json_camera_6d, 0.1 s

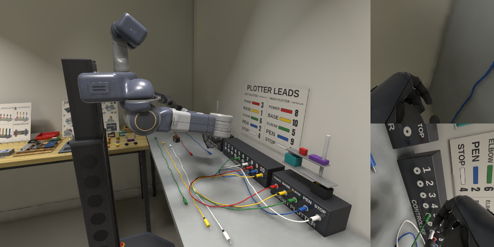R 163 127 980, 35 87 -34, 89 -19 42, 10, tips 17 29 107, 17 65 108, 6 43 74, -10 41 66, -21 39 60. L -56 -57 1650, -18 56 81, -96 7 -27, 10, tips 18 -29 107, 17 -65 108, 7 -44 74, -10 -40 66, -22 -39 59. Base. Camera 486, -1 -96 -27
{"right": {"position": [0.163, 0.127, 0.980], "rotation": [-0.304, 0.448, 0.841, 0.886, -0.191, 0.422], "gripper": 0.010, "thumb": [0.017, 0.029, 0.107], "index": [0.017, 0.065, 0.108], "middle": [0.006, 0.043, 0.074], "ring": [-0.010, 0.041, 0.066], "little": [-0.021, 0.039, 0.060]}, "left": {"position": [-0.056, -0.057, 1.650], "rotation": [0.206, 0.826, -0.526, -0.961, 0.070, -0.266], "gripper": 0.010, "thumb": [0.018, -0.029, 0.107], "index": [0.017, -0.065, 0.108], "middle": [0.007, -0.044, 0.074], "ring": [-0.010, -0.040, 0.066], "little": [-0.022, -0.039, 0.059]}, "base": [0.000, 0.000, 0.000]}

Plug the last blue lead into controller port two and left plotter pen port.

{"right": {"position": [0.154, 0.120, 1.001], "rotation": [-0.258, 0.445, 0.858, 0.922, -0.153, 0.356], "gripper": 0.011, "thumb": [0.017, 0.029, 0.106], "index": [0.017, 0.065, 0.108], "middle": [0.006, 0.044, 0.074], "ring": [-0.010, 0.041, 0.065], "little": [-0.021, 0.040, 0.059]}, "left": {"position": [-0.069, -0.069, 1.688], "rotation": [0.253, 0.821, -0.512, -0.952, 0.116, -0.284], "gripper": 0.010, "thumb": [0.018, -0.029, 0.107], "index": [0.017, -0.065, 0.107], "middle": [0.006, -0.044, 0.074], "ring": [-0.010, -0.040, 0.066], "little": [-0.021, -0.039, 0.059]}, "base": [0.000, 0.000, 0.000]}
